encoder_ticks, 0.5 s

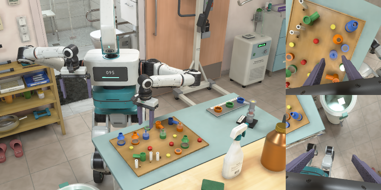R joints 132 44 -94 116 -51 99 -106, 321 -160 226, 0 0 -100, 1 -100 0, 128. L joints 98 51 -83 113 -80 101 33, 409 216 101, 0 0 -100, -50 -86 0, 57. Torso joints 244. Base. Camera 1713 281 1030, -87 -5 -50, -5 100 -2
3551,2545,978,3373,1463,3169,844,128,3166,2628,1108,3329,1143,3194,2421,57,244,0,0,2048

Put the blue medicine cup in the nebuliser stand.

3551,2545,978,3373,1463,3169,843,128,3147,2633,1100,3337,1124,3177,2421,50,244,0,0,2048
